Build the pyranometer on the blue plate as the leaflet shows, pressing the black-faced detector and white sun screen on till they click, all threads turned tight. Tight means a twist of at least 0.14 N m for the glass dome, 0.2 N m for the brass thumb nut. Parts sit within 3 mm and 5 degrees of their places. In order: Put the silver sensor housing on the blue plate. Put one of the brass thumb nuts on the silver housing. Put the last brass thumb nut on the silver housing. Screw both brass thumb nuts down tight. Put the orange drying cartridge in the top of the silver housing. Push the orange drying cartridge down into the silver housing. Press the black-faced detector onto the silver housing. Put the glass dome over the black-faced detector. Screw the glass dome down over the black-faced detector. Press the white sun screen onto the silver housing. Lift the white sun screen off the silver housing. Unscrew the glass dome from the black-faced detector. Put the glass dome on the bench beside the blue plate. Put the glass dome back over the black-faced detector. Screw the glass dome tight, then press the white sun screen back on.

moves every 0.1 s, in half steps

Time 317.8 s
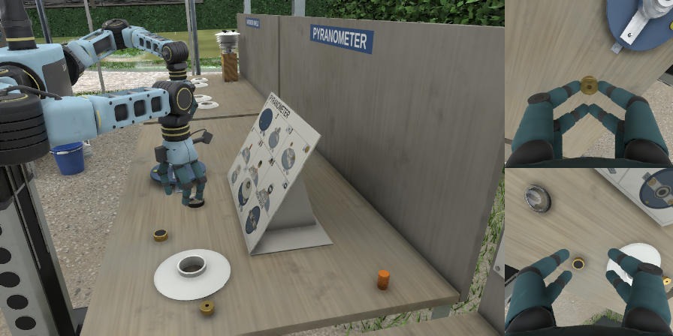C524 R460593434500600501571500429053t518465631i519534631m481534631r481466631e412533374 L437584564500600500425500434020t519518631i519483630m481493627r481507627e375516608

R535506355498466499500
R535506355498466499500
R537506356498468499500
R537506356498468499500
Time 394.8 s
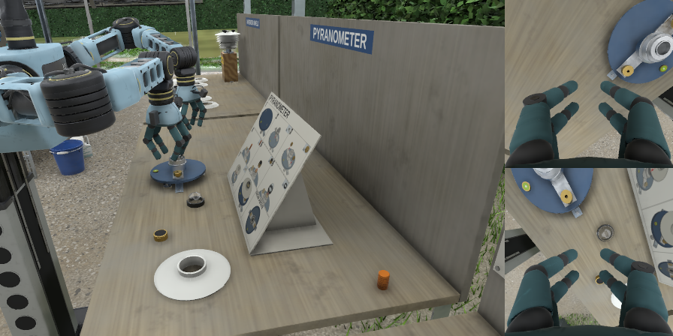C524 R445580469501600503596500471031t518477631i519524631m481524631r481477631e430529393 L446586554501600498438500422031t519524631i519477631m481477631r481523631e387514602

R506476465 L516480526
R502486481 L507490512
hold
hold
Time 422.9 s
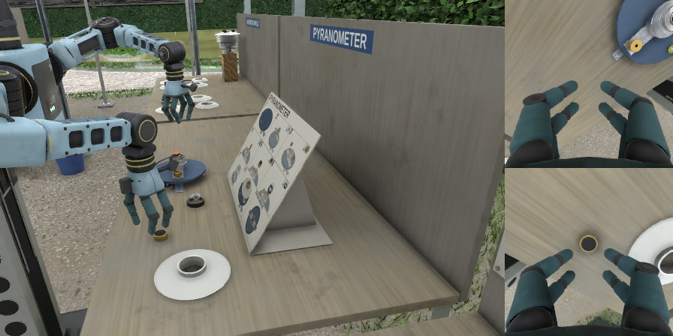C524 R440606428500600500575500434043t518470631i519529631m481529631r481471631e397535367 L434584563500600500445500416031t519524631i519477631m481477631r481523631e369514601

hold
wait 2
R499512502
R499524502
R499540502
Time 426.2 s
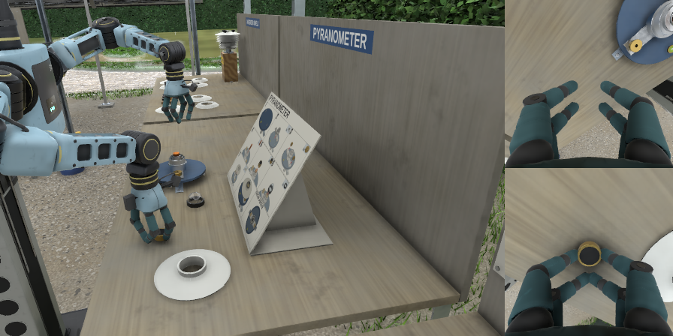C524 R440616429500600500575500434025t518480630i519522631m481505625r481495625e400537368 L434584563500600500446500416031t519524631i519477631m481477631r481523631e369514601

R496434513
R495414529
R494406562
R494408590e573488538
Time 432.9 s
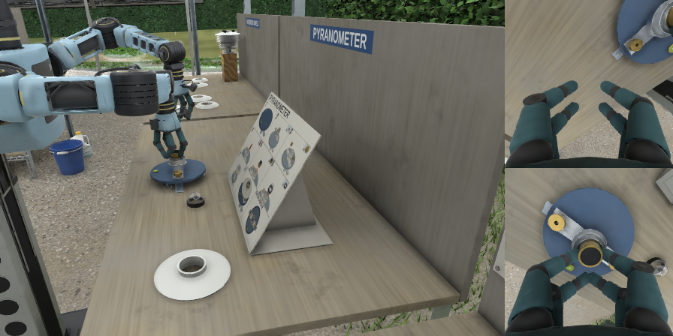C524 R435599513502600498575497434024t519482629i519522631m481505625r481496625e439535439 L434584563500600500446500416031t519524631i519477631m481477631r481523631e369514601

R500494496
hold
hold
Rt499533481m500469474
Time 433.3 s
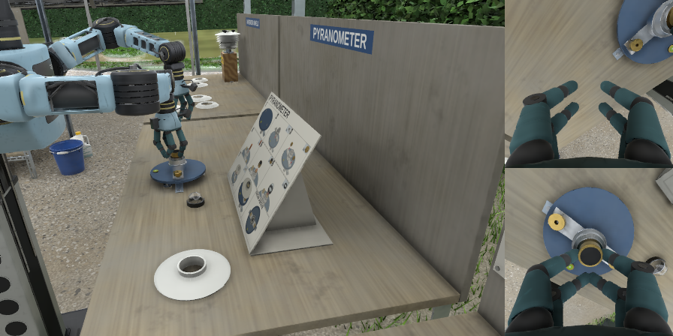C524 R435599513501600497575497434024t519482629i519522631m481505625r481496625e439535439 L434584563500600500446500416031t519524631i519477631m481477631r481523631e369514601

hold
hold
R500490496i500449463r500530475
R500484496
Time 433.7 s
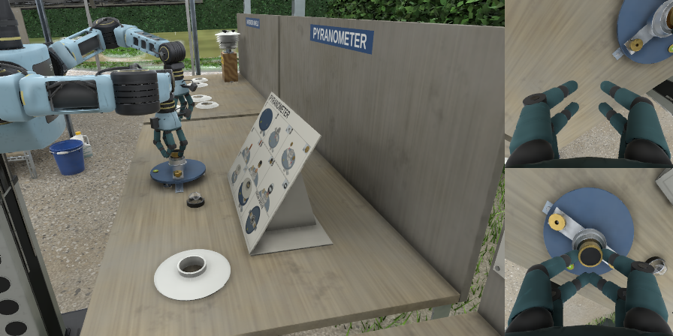C524 R435598513501600497575497434024t518482629i519523631m481505625r481496625e439535439 L434584563500600500446500416031t519524631i519477631m481477631r481523631e369514601

R500484496
hold
Rt501532482i500449463m500470475
hold
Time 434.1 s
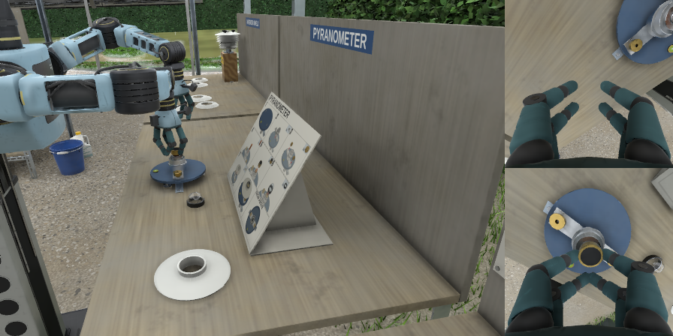C524 R435596513501600497575497434025t518482629i519523631m481505625r481496625e439534438 L434584563500600500445500416031t519524631i519477631m481477631r481523631e369514601

R498498499
hold
R498500499
R496508500499500497500i500450464m500470476r500529476
R496518500500500496500
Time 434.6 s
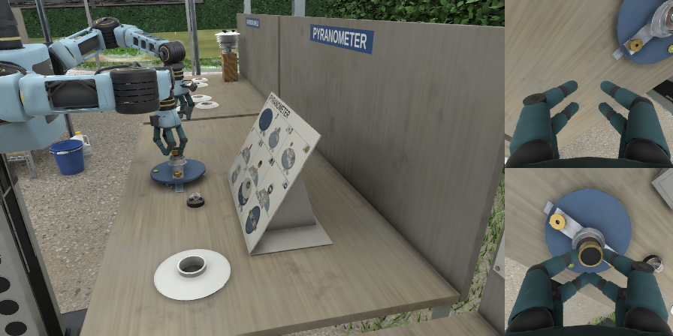C524 R435597513501600497575497434025t519482629i519523631m481505625r481496625e439534439 L434584563500600500445500416031t519524631i519477631m481477631r481523631e369514601

R496524500501500494500
R496526498
R498524499
R498524499
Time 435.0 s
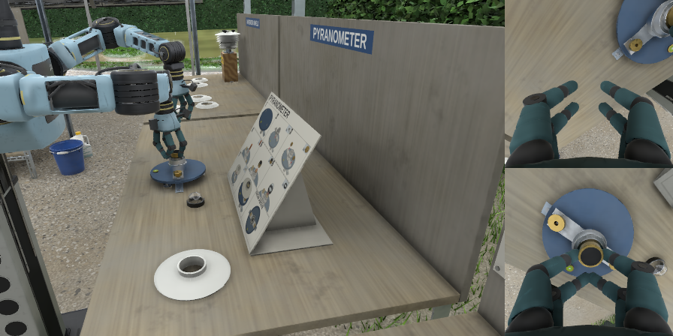C524 R435599513504600497575495434024t519482629i519523631m481505626r481496625e439535439 L434584563500600500445500416031t519524631i519477631m481477631r481523631e369514601

R498530499
R499534497i500448462m500469474r500530474
R501536498t500532482i500447461m500468473r500531473
R502538496t500532482i500446459m500467472r500532472
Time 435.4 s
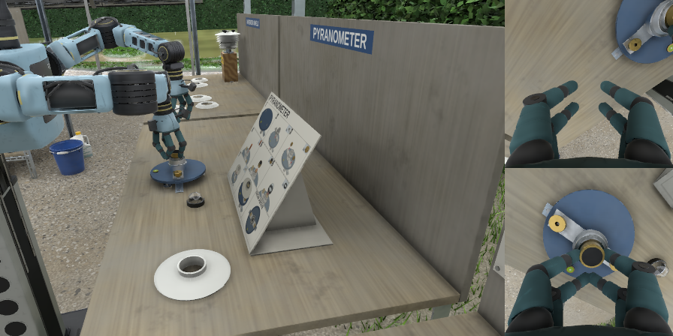C524 R435600514506600499575495433024t519484627i519524631m481505625r481496625e439535439 L433583563500600500445500416031t519524631i519477631m481477631r481523631e369514601

R502538496t500532481i500446458m500467470r500532471
R502538496
hold
hold
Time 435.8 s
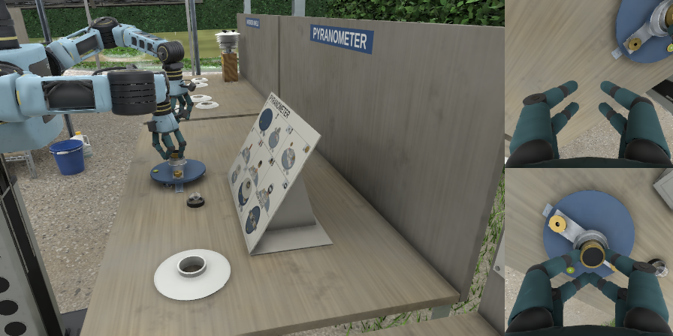C524 R435600514507600499575494434024t519485627i519525631m481505625r481496625e439535439 L433583563501600500445500416031t519524631i519477631m481477631r481523631e370514601

R504502500500500500500 L504502500
hold
hold
hold
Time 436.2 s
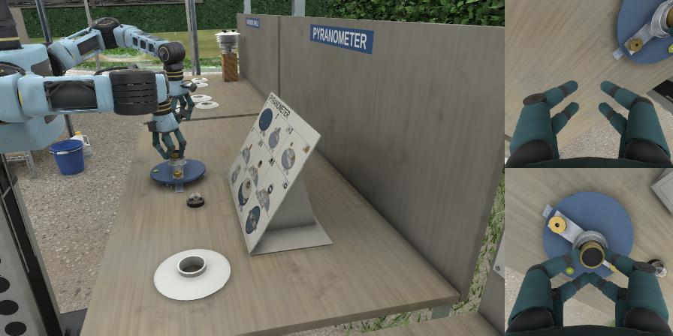C524 R435600514508600500575494434024t519484627i519524631m481505625r481496625e439535439 L434584563500600500445500416031t519524631i519477631m481477631r481523631e369514601

hold
R500502500m500468470r500531471
Rt500533481m500468471
R499500497m500469471r500530471
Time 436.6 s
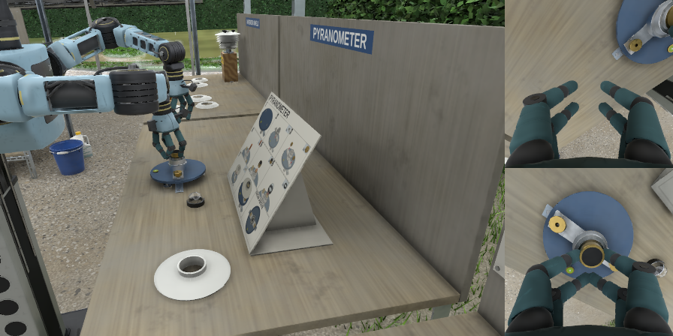C524 R435599514507600499575494434024t519484628i519524631m481505625r481496625e439535439 L434584563500600500445500416031t519524631i519477631m481477631r481523631e369514601

Rm500470471
R497498496i500446459r500529472
hold
R496496498t500534480m500469472r500530472 L498500499
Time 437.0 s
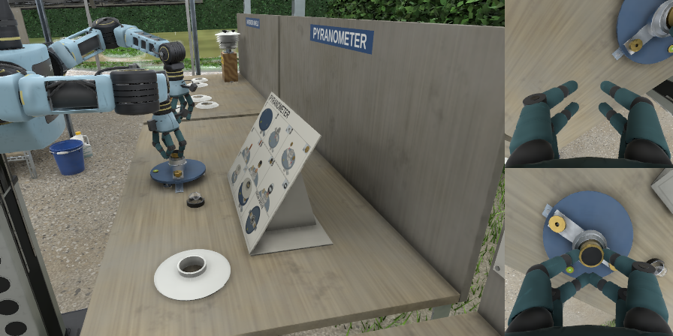C524 R435599514507600499575494434024t519483628i519524631m481505625r481496624e439535438 L434584563500600500446500416031t519524631i519477631m481477631r481523631e369514601

R496494498
hold
Rm500468472r500531473
Rm500469472r500530473
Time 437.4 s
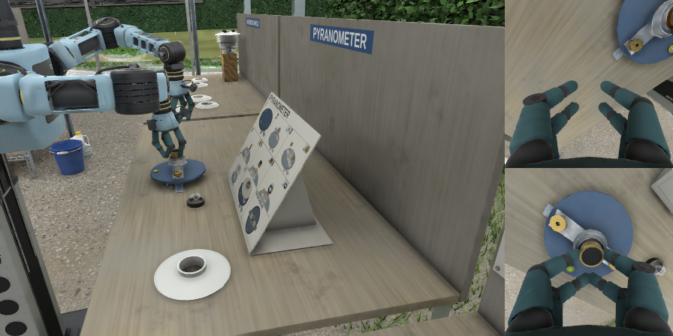C524 R435599514507600499575494434024t519483628i519524631m481505625r481496624e439534438 L434584563500600500445500416031t519524631i519477631m481477631r481523631e369514601

Rm500468472r500531473
R499500497
hold
R499496497
R499490497
R499484497
hold
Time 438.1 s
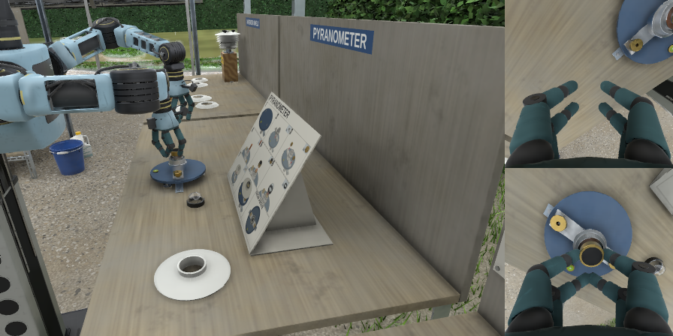C524 R435598514507600499575494434024t519483628i519524631m481505625r481496624e439534438 L434584563500600500445500416031t519524631i519477631m481477631r481523631e369514601

hold
hold
hold
R498506499493500505500
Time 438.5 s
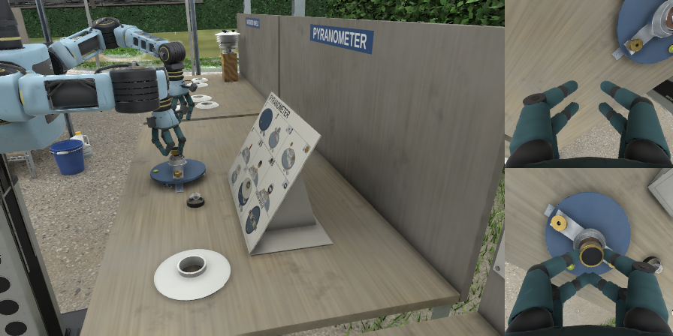C524 R435597513507600499575494434024t519483628i519524631m481505625r481496624e439533438 L434584563500600500445500416031t519524631i519477631m481477631r481523631e369514601

R498514499487500509500
R498522499
R498526499
R498526499
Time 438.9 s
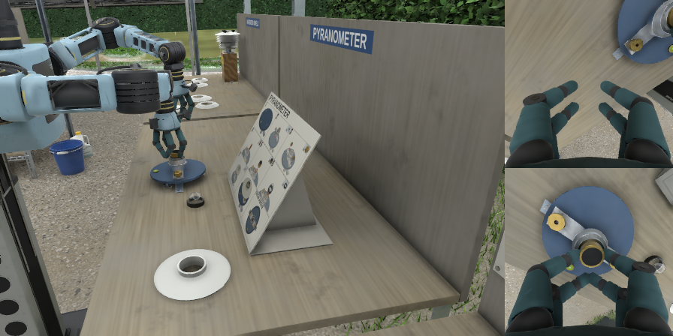C524 R435599514503600494575494434024t519484628i519524631m481505625r481496624e439535441 L434584563500600500445500416031t519524631i519477631m481477631r481523631e369514601

R497528496
R497534496
R499540497t499532481r500532473
R499542497
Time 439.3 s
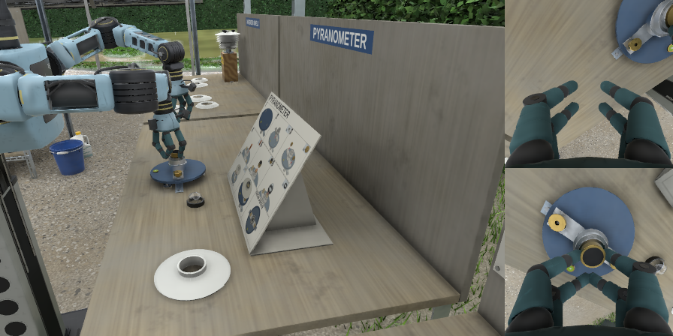C524 R434600514505600495574493434024t519485627i519525631m481505625r481496625e439535441 L433584563501600500445500416031t519524631i519477631m481477631r481523631e369514601

R500544496496500505500
R504502500500500500500
hold
R504502500
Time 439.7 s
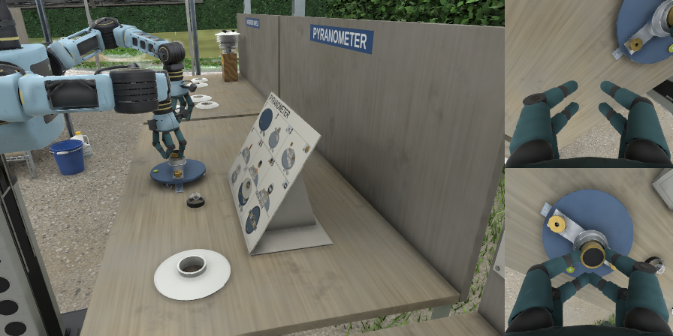C524 R435599514506600496574492433024t518485627i519525631m481505625r481496625e439535441 L434584563500600500445500416031t519524631i519477631m481477631r481523631e369514601

hold
hold
R500502500
R498502499m500469472r500531473
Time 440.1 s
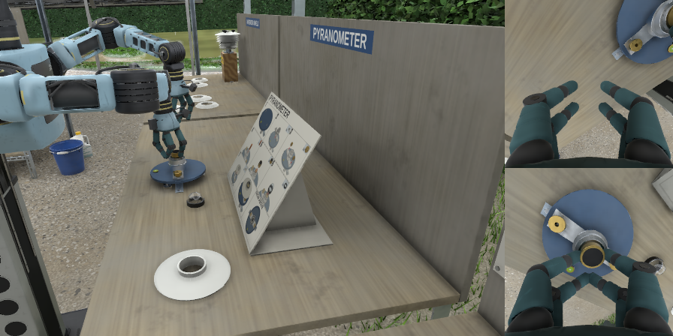C524 R435599514506600495574493433024t517484627i519525631m481505625r481496625e439535441 L434584563500600500445500416031t519524631i519477631m481477631r481523631e369514601

R499500497t501532481r500531472
R497498496r500530472
Rr500531472 L498500499
R497496496
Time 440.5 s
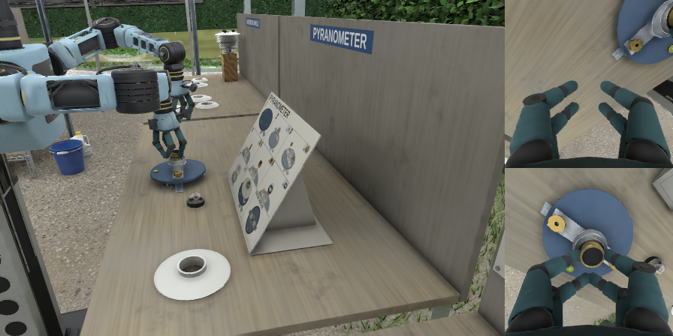C524 R435599514505600495574493434024t518484628i519524631m481505625r481496625e439534441 L434584563500600500446500416031t519524631i519477631m481477631r481523631e369514601

Rm500468472
hold
R499496497r500532472
hold
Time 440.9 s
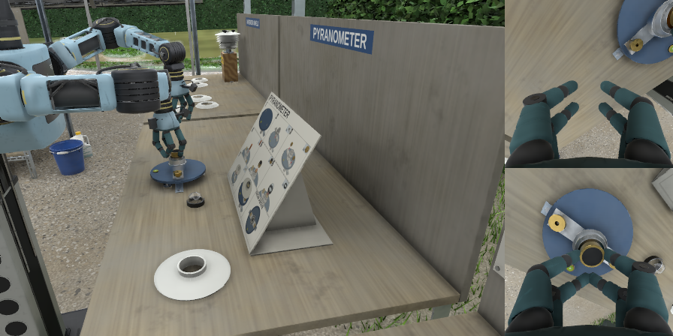C524 R435599514505600495574493434024t518484628i519524631m481505625r481496625e439534441 L434584563500600500446500416031t519524631i519477631m481477631r481523631e369514601

hold
hold
R498492499
R496486498
R496484498
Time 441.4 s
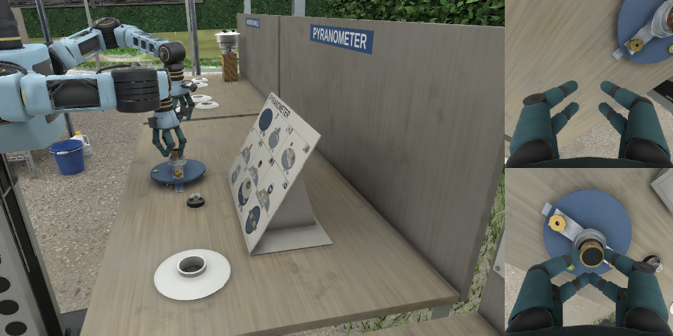C524 R435597514505600495574493434024t518484628i519524631m481505625r481496625e439534441 L434584563500600500446500416031t519524631i519477631m481477631r481523631e369514601

hold
hold
R499498497
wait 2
R499508497497500501500
